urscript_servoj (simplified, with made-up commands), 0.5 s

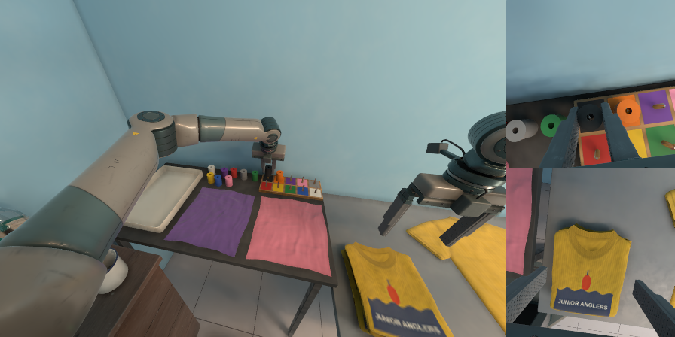R joints 104 64 -87 127 -76 98 -116, 457 -324 1008, 0 0 -100, 1 -100 0, 128. L joints 97 19 -103 80 -102 71 -115, 782 72 913, 38 0 -92, -1 -100 -1, 32. Torso joints 641. Base. Head 11 36. Camera 142 16 1382, 79 16 -58, 20 -98 0
right: servoj([1.8188, 1.1156, -1.5197, 2.2211, -1.3189, 1.7167, -2.0236])
right: rq_move(0)
left: servoj([1.6976, 0.3246, -1.7901, 1.3987, -1.7848, 1.2339, -2.0090])
left: rq_move(192)
set_torso([0.641])
set_base([0.000, 0.000, 0.0000])
set_head([0.1996, 0.6207])

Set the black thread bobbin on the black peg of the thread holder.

left: servoj([1.6800, 0.3252, -1.7982, 1.4012, -1.7998, 1.2198, -2.0003])
left: rq_move(201)
set_base([0.000, 0.000, -0.0002])
